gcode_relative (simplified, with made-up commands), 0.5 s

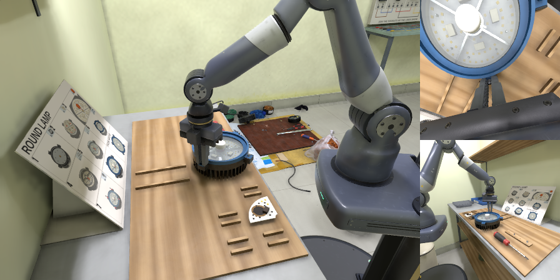R 518 66 82, 0 0 -100, -92 39 0, 9. Camera 384 696 545, 15 -84 -52, -99 -16 -2

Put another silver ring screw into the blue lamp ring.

G91 G1 X1.6 Y-5.8 Z18.4 A0.0 B0.1 C-1.0 S15.9
